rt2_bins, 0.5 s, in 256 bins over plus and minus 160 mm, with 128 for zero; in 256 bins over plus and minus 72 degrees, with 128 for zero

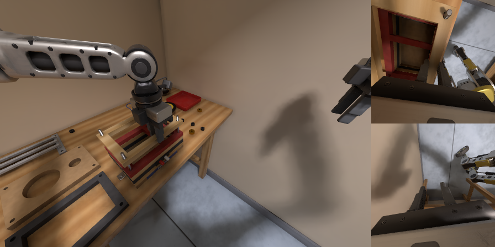R 390 -413 1114, 0 0 -100, -88 47 0, 37. L 394 89 1027, -1 -1 -100, -64 -77 1, 22. Base. Head 0 40. Camera 125 0 1304, 76 0 -64, 0 -100 0

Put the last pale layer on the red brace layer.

0 128 128 128 128 128 128 170 128 128 103 128 128 128 255 128 128 128 128 128
